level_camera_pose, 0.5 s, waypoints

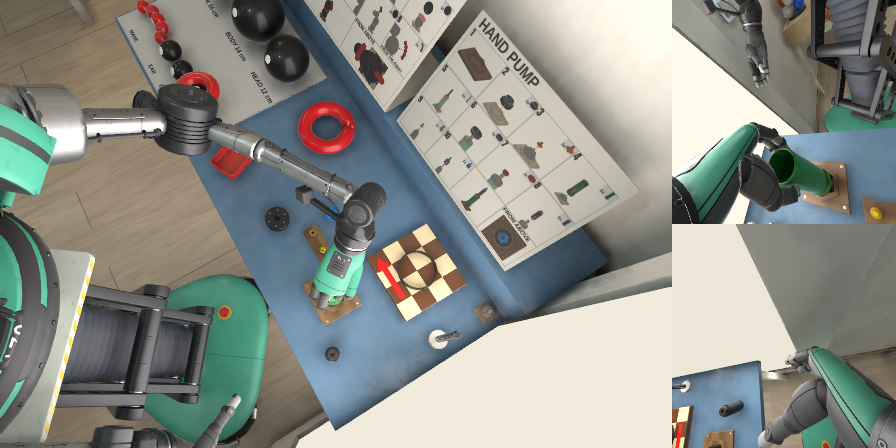R -165 818 -111, 57 65 50, 13 53 -84, 96, tips 15 -12 123, 21 106 124, 4 106 125, -13 107 122, -28 104 102. L -13 835 151, 0 100 0, 44 -1 90, 45, tips 15 -16 124, 24 -76 125, 6 -76 125, -10 -43 56, -22 -42 51. Camera 1759, 0 95 31, 100 0 0
R459704222557565550513553416096t500500500i500500500m500500500r500500500l500500500 L497709288500600500544499590045t500500500i500500500m500500500r500500500l500500500

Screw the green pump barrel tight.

L497709288501600501487499599051t500503500i500496500m500497500
